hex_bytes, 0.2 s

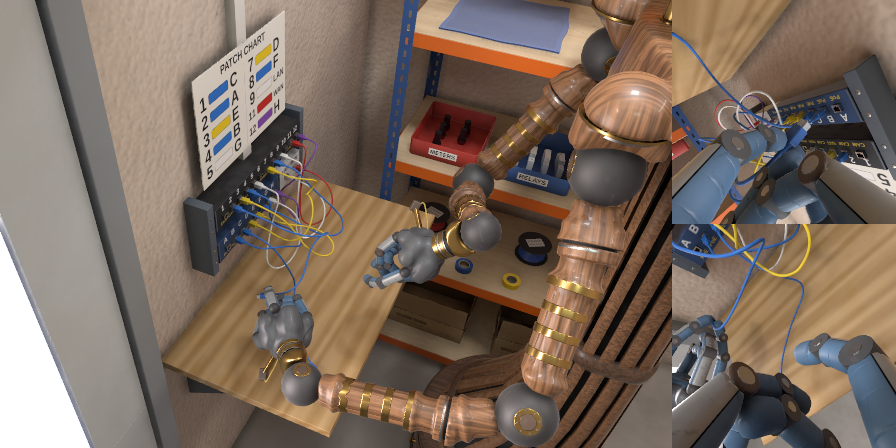R 141 1016 993, -70 68 23, 61 73 -29, 0, tips 0 18 151, 27 0 179, 0 -24 110, -27 0 179. L -92 1073 952, -28 18 94, -91 25 -32, 0, tips 0 -33 116, 11 1 180, -1 8 148, -12 0 181. Base. Camera 1254, 3 66 75, 100 -5 0

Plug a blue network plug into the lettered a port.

800800800800800800FFF8008008008008008008008008008008008007687EF87B9196B5880FFF800800800800800800800800800800800800800800800
